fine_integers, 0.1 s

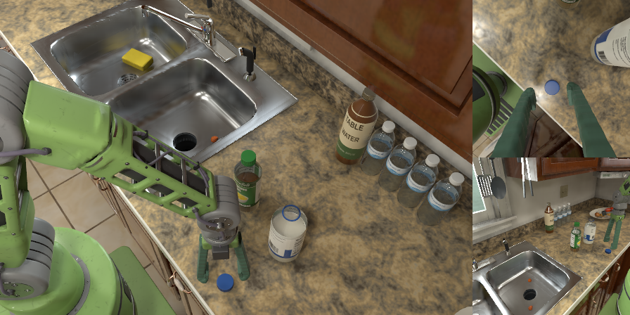R 398 -197 81, 1 0 -100, 82 -58 0, 70. Camera 196 -503 1050, 36 45 -82, 78 -63 0
39802,-19716,8123,27893,14419,107,6985

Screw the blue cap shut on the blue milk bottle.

39754,-19732,8126,27928,14401,-15,6985
